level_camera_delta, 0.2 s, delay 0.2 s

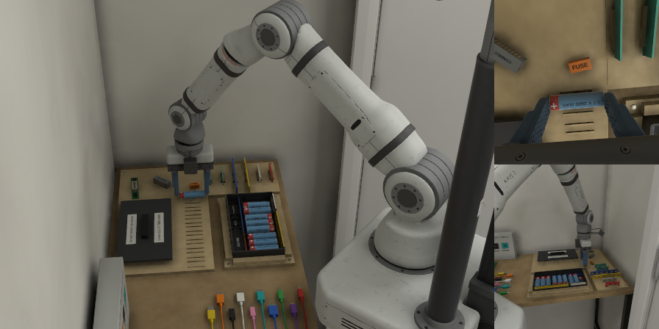R -135 1076 1460, 0 100 0, 100 0 9, 64. Base. Camera 1102, 0 56 83, 100 0 0

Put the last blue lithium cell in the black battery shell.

R520473496500500500490 B500500500
